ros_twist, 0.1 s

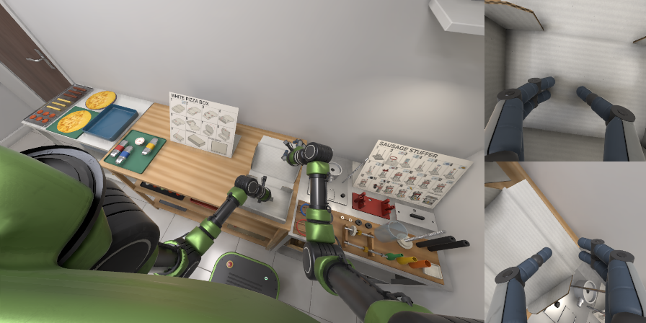R 677 -38 1045, 80 17 -58, 56 -57 60, 40, tips 0 -29 145, 12 27 147, -12 28 147. L 466 46 860, 28 4 -96, 0 -100 -5, 35, tips 0 26 144, 12 -24 145, -12 -29 145. Base. Camera 97 22 1737, 52 17 -84, 32 -95 0

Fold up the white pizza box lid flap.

right_twist: {linear: {x: 0.000, y: 0.000, z: 0.000}, angular: {x: 0.00, y: 0.00, z: 0.00}}
right_gripper: {position: 0.040}
right_thumb: {thumb_x: 0.000, thumb_y: 0.000, thumb_z: 0.000}
right_index: {index_x: 0.000, index_y: 0.000, index_z: 0.000}
right_middle: {middle_x: 0.000, middle_y: 0.000, middle_z: 0.000}
left_twist: {linear: {x: 0.000, y: 0.000, z: 0.000}, angular: {x: 0.00, y: 0.00, z: 0.00}}
left_gripper: {position: 0.020}
left_thumb: {thumb_x: 0.000, thumb_y: 0.000, thumb_z: 0.000}
left_index: {index_x: 0.000, index_y: 0.000, index_z: 0.000}
left_middle: {middle_x: 0.000, middle_y: 0.000, middle_z: 0.000}
cmd_vel: {linear: {x: 0.000, y: 0.000}, angular: {z: 0.00}}
